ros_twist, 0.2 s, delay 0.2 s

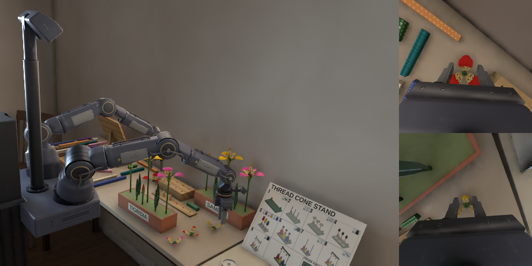R 600 -489 50, 0 0 -100, -48 -88 0, 32. L 682 105 70, 18 10 -98, 50 -87 0, 56. Base. Camera -552 -1445 925, 68 67 -30, 72 -69 8

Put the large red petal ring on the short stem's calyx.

right_twist: {linear: {x: 0.004, y: 0.001, z: -0.023}, angular: {x: -0.01, y: 0.01, z: -0.01}}
right_gripper: {position: 0.032}
left_twist: {linear: {x: 0.000, y: 0.000, z: 0.000}, angular: {x: 0.00, y: 0.00, z: 0.00}}
left_gripper: {position: 0.056}
cmd_vel: {linear: {x: 0.000, y: 0.000}, angular: {z: 0.00}}
